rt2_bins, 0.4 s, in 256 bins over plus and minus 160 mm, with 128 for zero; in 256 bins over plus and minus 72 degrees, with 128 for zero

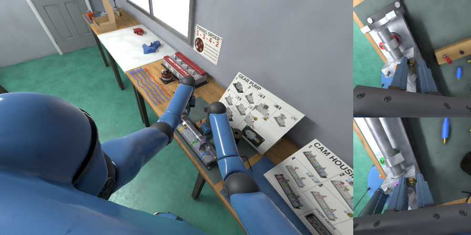R 564 122 121, 0 1 -100, 81 -58 0, 20. L 655 311 121, -1 1 -100, 48 -88 -1, 20. Base. Camera 96 39 846, 54 32 -78, 51 -86 0

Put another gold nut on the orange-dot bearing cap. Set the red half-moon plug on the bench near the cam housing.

0 127 126 146 129 128 128 201 128 128 146 129 127 131 201 128 128 128
